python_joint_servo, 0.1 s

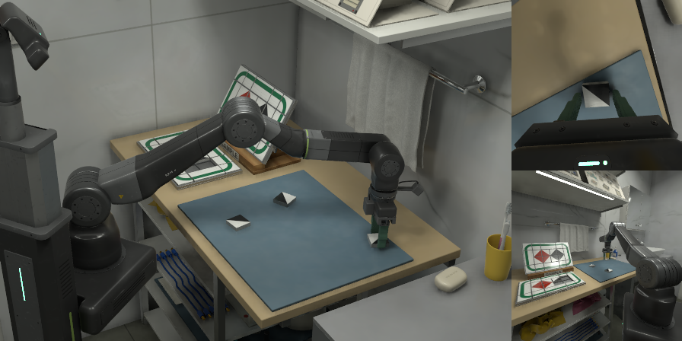R joints 59 70 26 0 84 -1, 385 -670 28, 0 0 -100, -85 -52 0, 58. Torso joints 347. Base. Camera -1330 -1089 1215, 79 36 -50, 42 -91 2
arm.servo_j([1.031, 1.222, 0.458, 0.001, 1.463, -0.012])
arm.gripper.move(0.058)
torso.move(0.347)
base.move(0.000, 0.000, 0.000)

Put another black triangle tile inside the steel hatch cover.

arm.servo_j([1.031, 1.223, 0.455, 0.001, 1.465, -0.003])
arm.gripper.move(0.018)
